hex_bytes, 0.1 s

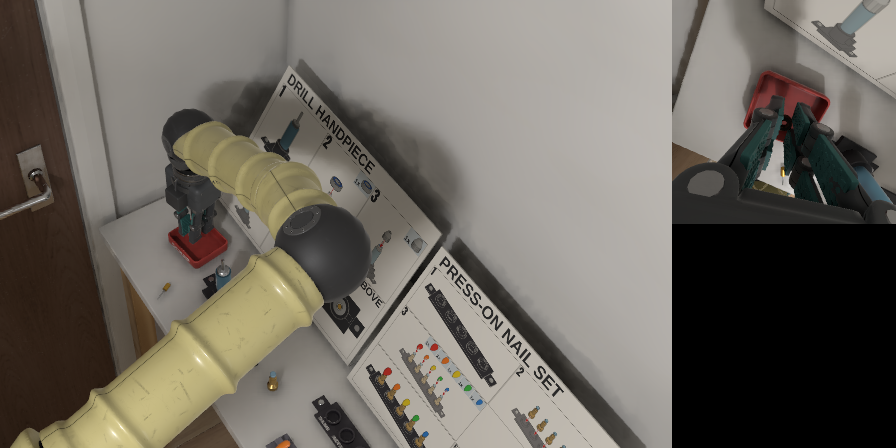R -149 1446 1077, 0 100 0, 75 0 -66, 12. Camera 1505, 5 80 60, 100 -7 0

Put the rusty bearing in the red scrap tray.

8008018007F97FA800FFF
